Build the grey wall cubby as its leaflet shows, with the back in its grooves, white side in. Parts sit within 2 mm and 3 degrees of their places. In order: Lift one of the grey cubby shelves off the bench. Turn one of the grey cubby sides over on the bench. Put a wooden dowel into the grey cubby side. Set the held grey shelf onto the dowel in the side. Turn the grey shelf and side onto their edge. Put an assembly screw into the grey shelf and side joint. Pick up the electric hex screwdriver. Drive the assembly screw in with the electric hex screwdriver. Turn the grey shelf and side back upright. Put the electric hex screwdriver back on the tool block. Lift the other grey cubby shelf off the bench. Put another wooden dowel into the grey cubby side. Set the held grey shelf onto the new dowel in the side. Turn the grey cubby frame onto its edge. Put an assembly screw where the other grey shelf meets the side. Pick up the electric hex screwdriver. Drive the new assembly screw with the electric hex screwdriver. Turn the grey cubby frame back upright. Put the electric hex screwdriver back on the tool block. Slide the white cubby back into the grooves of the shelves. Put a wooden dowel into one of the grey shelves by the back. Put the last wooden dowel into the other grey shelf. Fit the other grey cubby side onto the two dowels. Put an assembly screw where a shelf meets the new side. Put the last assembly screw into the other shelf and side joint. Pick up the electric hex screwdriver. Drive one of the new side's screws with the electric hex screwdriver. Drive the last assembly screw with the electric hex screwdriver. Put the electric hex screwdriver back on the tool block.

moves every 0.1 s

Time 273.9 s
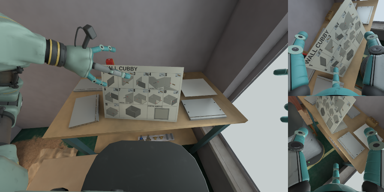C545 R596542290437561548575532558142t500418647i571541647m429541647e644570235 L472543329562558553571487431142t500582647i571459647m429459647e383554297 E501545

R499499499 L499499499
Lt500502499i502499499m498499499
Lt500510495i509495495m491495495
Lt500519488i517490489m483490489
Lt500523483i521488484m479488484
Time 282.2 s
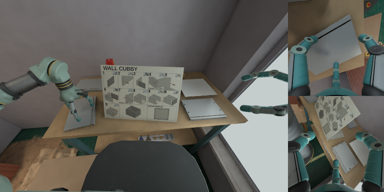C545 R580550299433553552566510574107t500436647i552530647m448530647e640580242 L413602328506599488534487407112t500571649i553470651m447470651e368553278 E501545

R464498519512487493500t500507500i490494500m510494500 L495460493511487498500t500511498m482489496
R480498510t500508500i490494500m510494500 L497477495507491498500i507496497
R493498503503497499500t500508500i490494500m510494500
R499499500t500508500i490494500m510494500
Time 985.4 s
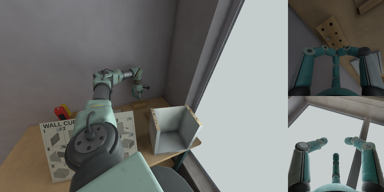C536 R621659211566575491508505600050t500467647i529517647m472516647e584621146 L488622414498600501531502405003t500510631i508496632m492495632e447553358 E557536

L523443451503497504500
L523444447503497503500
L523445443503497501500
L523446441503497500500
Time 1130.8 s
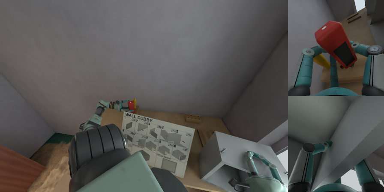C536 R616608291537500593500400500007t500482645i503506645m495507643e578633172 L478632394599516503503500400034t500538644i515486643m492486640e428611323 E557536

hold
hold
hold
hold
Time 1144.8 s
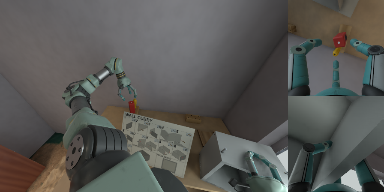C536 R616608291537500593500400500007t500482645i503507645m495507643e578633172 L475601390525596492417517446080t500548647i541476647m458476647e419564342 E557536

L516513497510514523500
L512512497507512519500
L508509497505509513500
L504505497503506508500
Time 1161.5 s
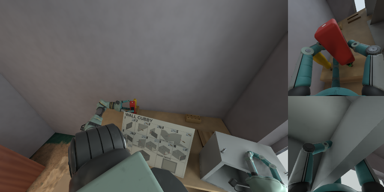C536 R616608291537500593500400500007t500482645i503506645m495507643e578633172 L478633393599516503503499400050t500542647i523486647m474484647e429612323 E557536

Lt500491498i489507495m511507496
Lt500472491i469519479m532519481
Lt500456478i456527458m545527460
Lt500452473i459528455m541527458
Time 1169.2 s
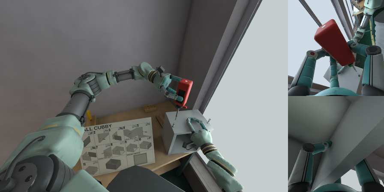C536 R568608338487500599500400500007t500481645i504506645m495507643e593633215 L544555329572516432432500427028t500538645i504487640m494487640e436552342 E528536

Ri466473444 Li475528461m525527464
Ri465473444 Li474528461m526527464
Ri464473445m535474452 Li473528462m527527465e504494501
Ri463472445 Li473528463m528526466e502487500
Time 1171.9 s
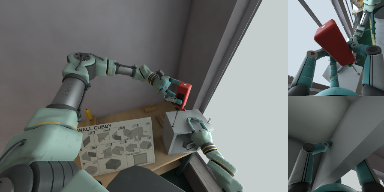C536 R568608338487500599500400500007t500482645i504507645m495507643e593632215 L544559329572517433432501427028t500538645i504487640m494487640e440529339 E528536

hold
hold
hold
hold
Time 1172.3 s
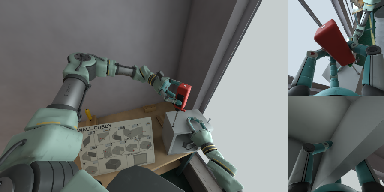C536 R568608338487500599500400500007t500482645i504507645m495507643e593632215 L544560329572518433432501427028t500538645i504487640m494487640e440529339 E528536

hold
L499498498
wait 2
L499499498
L499500498
L499501498
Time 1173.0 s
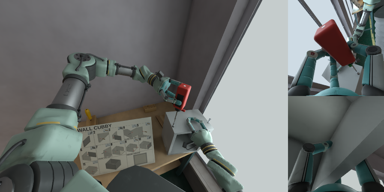C536 R568608338487500599500400500007t500482645i504507645m495507643e593632215 L543560329572518433432501427028t500538645i504487640m494487640e439529339 E528536

hold
hold
hold
hold
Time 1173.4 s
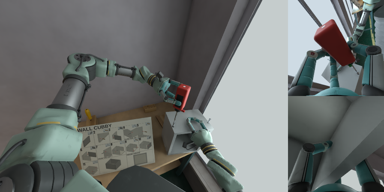C536 R568608338487500599500400500007t500482645i504507645m495507643e593632215 L543561329572518433432501427028t500538645i504487640m494487640e439530339 E528536

hold
L500499499
hold
hold
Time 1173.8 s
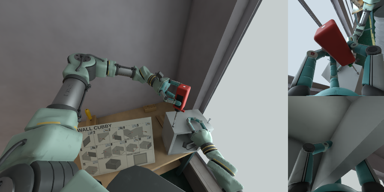C536 R568608338487500599500400500007t500482645i504507645m495507643e593632215 L543561329572518433432501427028t500538645i504487640m494487640e439530340 E528536

hold
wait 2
L501498498
hold
hold
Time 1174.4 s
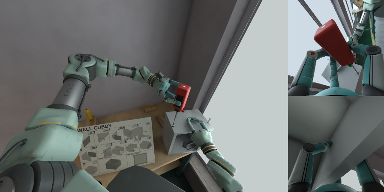C536 R568608338487500599500400500007t500482645i504507645m495507643e593632215 L543561329572518433432501427028t500538645i504487640m494487640e440530340 E528536

hold
hold
L500499498
L500500498
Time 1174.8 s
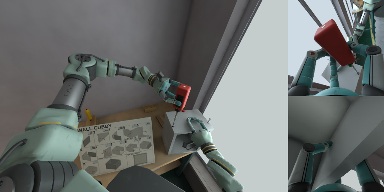C536 R568608338487500599500400500007t500482645i504507645m495507643e593632215 L544561329572518433432501427028t500538645i504487640m494487640e440530340 E528536

L500501498
L500502498
L499503498
hold
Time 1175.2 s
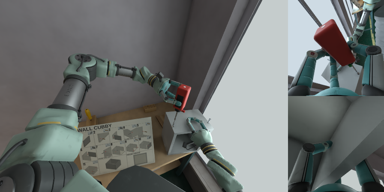C536 R568608338487500599500400500007t500482645i504507645m495507643e593632216 L544561329572517433432501427028t500538645i504487641m494487640e440530340 E528536

L499503499
L500503499
hold
hold
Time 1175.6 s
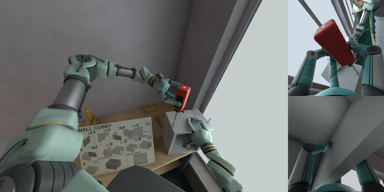C536 R568608338487500599500400500007t500482645i504507645m495507643e593632216 L544562329572517433432501427028t500538645i504487641m494487640e440531340 E528536

hold
hold
hold
hold
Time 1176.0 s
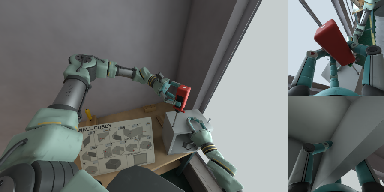C536 R568608338487500599500400500007t500482645i504507645m495507643e593633216 L544562329572517433432501427028t500538645i504487640m494487640e440531340 E528536

hold
hold
hold
hold
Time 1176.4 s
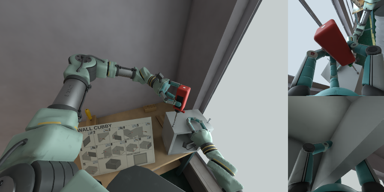C536 R568608338487500599500400500007t500482645i504507645m495507643e593633216 L544562329572517433432501427028t500538645i504487640m494487640e440531340 E528536

hold
hold
hold
hold
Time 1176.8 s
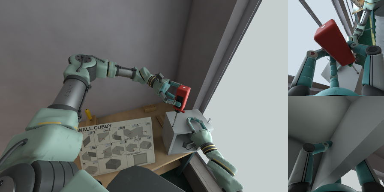C536 R568608338487500599500400500007t500482645i504507645m495507643e593633216 L544562329572517433432501427028t500538645i504487640m494487640e440531340 E528536

hold
hold
hold
hold
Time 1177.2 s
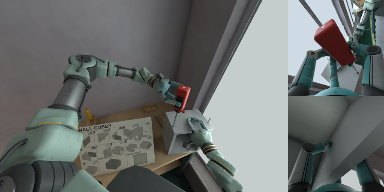C536 R568608338487500599500400500007t500482645i504507645m495507643e593633216 L544562329572517433432501427028t500538645i504487640m494487640e440531340 E528536

hold
hold
L500500498
hold
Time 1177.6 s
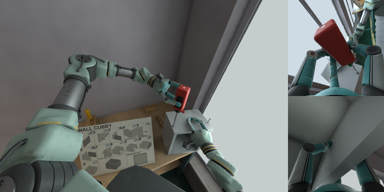C536 R568608338487500599500400500007t500482645i504507645m495507643e593633216 L544562329572517433432501427028t500538645i504487640m494487640e440531340 E528536

L499501498
hold
L499502497
hold
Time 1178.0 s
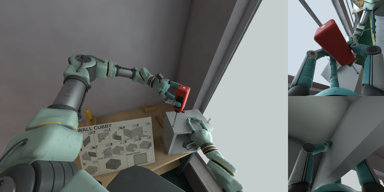C536 R568608338487500599500400500007t500482645i504507645m495507643e593632216 L543562329572517433432501427028t500538645i504487640m494487640e439531340 E528536

hold
L500503498
hold
hold
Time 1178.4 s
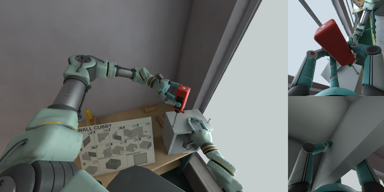C536 R568608338487500599500400500007t500482645i504507645m495507643e593633216 L543563329572517433432501427028t500538645i504487641m494487640e439531340 E528536

hold
L500503498
hold
L500503498
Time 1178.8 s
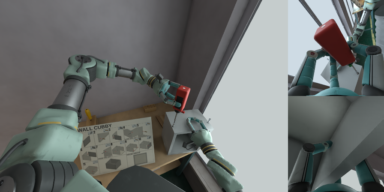C536 R568608338487500599500400500007t500482645i504507645m495507643e593632216 L543563329572517433432501427028t500538645i504487640m495487640e439531340 E528536

L500504498
hold
hold
hold
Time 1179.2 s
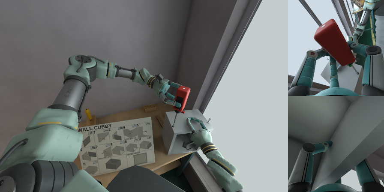C536 R568608338487500599500400500007t500482645i504507645m495507643e593633216 L544563329573517433432501426028t500539645i504487640m495487640e439531340 E528536

L500504499
hold
hold
L499504498
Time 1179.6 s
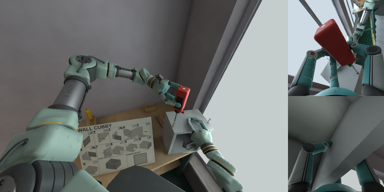C536 R568608338487500599500400500007t500482645i504507645m495507643e593633216 L544563329573517433432501426028t500539645i504487640m495487640e439532340 E528536

hold
hold
L500504498
hold
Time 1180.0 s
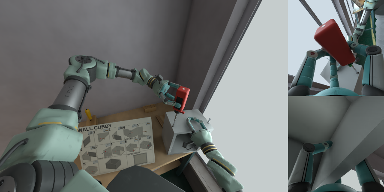C536 R568608338487500599500400500007t500482645i504507645m495507643e593632216 L543564329573517434432501426028t500539645i504487640m495487640e439532340 E528536

hold
hold
L500503498
L500503498
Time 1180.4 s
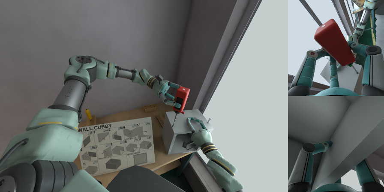C536 R568608338487500599500400500007t500482645i504507645m495507643e593632216 L543564329573517434433501426028t500539645i504487640m495487640e439532340 E528536

L500503498
L500503498
L500503498
hold
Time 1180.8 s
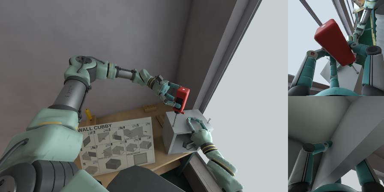C536 R568608338487500599500400500007t500482645i504507645m495507643e593632216 L544564329573517434433501426028t500539645i504487640m495487640e439532340 E528536

L499503498
hold
L500503498
L500503498
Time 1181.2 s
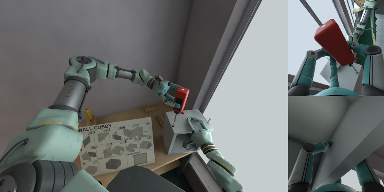C536 R568608338487500599500400500007t500482645i504507645m495507643e593632216 L543565329573517434433501426028t500539645i504487640m495487640e439532340 E528536

hold
L500503498
hold
L500503497
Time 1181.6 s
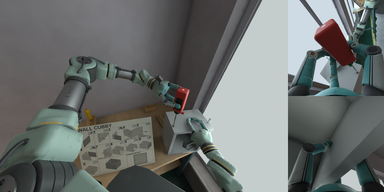C536 R568608338487500599500400500007t500482645i504507645m495507643e593633216 L543565329573517434433501426028t500539645i504487640m495487640e439532340 E528536

L500503497
hold
L500503498
hold
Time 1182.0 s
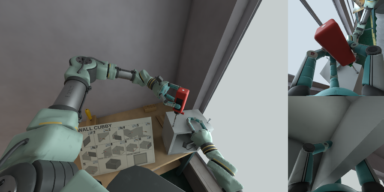C536 R568608338487500599500400500007t500482645i504507645m495507643e593633216 L543565329573517434433501426028t500539645i504487640m495487640e439533340 E528536

L500503498
hold
L500503498
hold
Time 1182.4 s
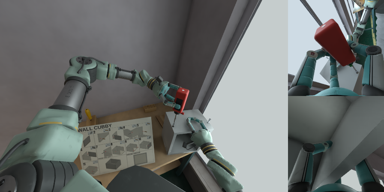C536 R568608338487500599500400500007t500482645i504507645m495507643e593633216 L544566329573517434433500426028t500539645i504487640m495487640e439533340 E528536

L499503498
hold
L500503497
L500503497
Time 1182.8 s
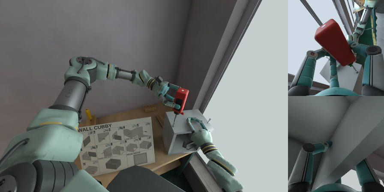C536 R568608338487500599500400500007t500482645i504507645m495507643e593633216 L543566329573517434433500426028t500539645i504487640m495487640e439533341 E528536

L500504497
hold
hold
hold
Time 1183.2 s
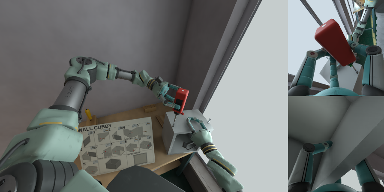C536 R568608338487500599500400500007t500482645i504507645m495507643e593633216 L543566329573517434433501426028t500539645i504487640m495487640e439533341 E528536

L500504498
hold
hold
L500504498
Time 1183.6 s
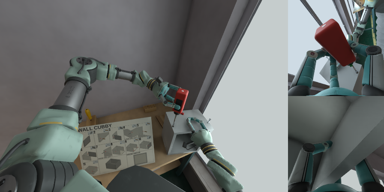C536 R568608338487500599500400500007t500482645i504507645m495507643e593633216 L543566329573517434433500426028t500539645i504487640m495487640e439533341 E528536

hold
hold
L500504498
hold
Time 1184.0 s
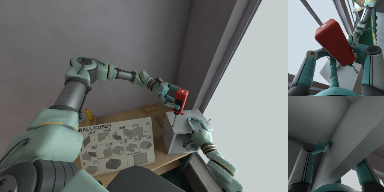C536 R568608338487500599500400500007t500482645i504507645m495507643e593633216 L543567330573517434433500425028t500539645i504487640m495487640e439533341 E528536

hold
L500504498
hold
hold
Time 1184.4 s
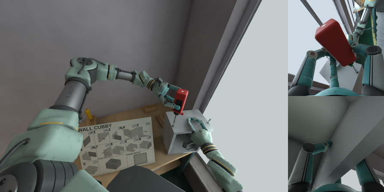C536 R568608338487500599500400500007t500482645i504507645m495507643e593633216 L544567330574517434433500425028t500539646i504487640m495487640e439534341 E528536

hold
hold
L500503497
hold
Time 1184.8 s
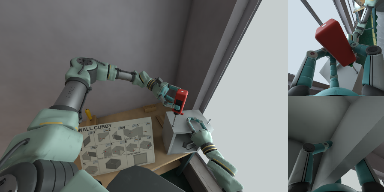C536 R568608338487500599500400500007t500482645i504507645m495507643e593633216 L544567330574517435434500425029t500539646i504487640m495487640e439534341 E528536

hold
hold
Lm529527465
hold
